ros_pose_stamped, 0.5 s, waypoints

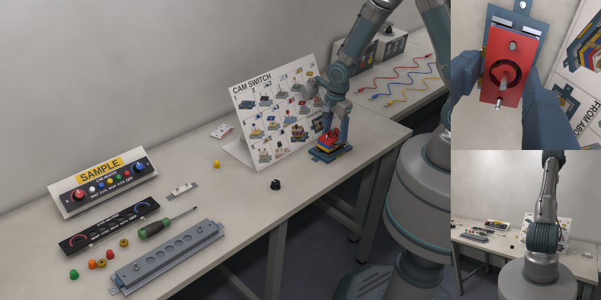R 409 147 68, 5 2 -100, 99 16 6, 55. Base. Camera -534 1135 956, 69 -41 -59, -51 -86 0
pose: {position: {x: 0.4091, y: 0.1466, z: 0.0682}, orientation: {x: 0.647, y: 0.762, z: 0.023, w: 0.016}}
gripper: {position: 0.0551}
base: {forward: 0.0000, left: 0.0000, turn_left: 0.000}

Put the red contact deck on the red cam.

pose: {position: {x: 0.4110, y: 0.1467, z: 0.0669}, orientation: {x: 0.647, y: 0.762, z: 0.026, w: 0.017}}
gripper: {position: 0.0653}
base: {forward: 0.0001, left: -0.0002, turn_left: 0.000}
